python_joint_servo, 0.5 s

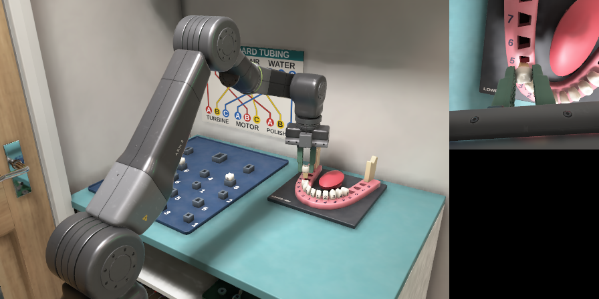R joints 0 54 54 0 72 -18, 706 -67 84, 0 0 -100, 31 -95 0, 20. Torso joints 453. Base. Camera -256 -512 595, 73 55 -40, 59 -81 -4
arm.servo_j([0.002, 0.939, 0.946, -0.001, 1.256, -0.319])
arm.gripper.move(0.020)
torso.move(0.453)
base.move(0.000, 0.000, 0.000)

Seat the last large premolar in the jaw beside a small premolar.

arm.servo_j([0.001, 0.972, 0.972, -0.001, 1.196, -0.318])
arm.gripper.move(0.000)
